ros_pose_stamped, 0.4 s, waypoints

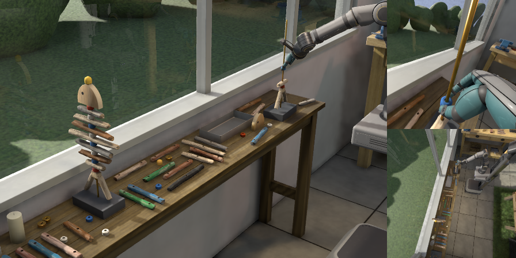R 573 3 225, 52 11 -85, 21 -98 0, 8, tips 13 25 104, 13 53 105, 6 37 53. Base. Camera -447 2008 957, 55 -72 -42, -80 -60 0
pose: {position: {x: 0.5734, y: 0.0035, z: 0.2253}, orientation: {x: -0.956, y: -0.100, z: -0.275, w: 0.029}}
gripper: {position: 0.0082}
thumb: {thumb_x: 0.0128, thumb_y: 0.0245, thumb_z: 0.1041}
index: {index_x: 0.0131, index_y: 0.0531, index_z: 0.1053}
middle: {middle_x: 0.0055, middle_y: 0.0375, middle_z: 0.0532}
base: {forward: 0.0000, left: 0.0000, turn_left: 0.000}

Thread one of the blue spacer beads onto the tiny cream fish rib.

pose: {position: {x: 0.5729, y: 0.0032, z: 0.1743}, orientation: {x: -0.956, y: -0.100, z: -0.275, w: 0.030}}
gripper: {position: 0.0000}
thumb: {thumb_x: 0.0138, thumb_y: 0.0360, thumb_z: 0.1010}
index: {index_x: 0.0147, index_y: 0.0420, index_z: 0.1020}
middle: {middle_x: 0.0055, middle_y: 0.0370, middle_z: 0.0535}
base: {forward: -0.0001, left: -0.0002, turn_left: 0.000}
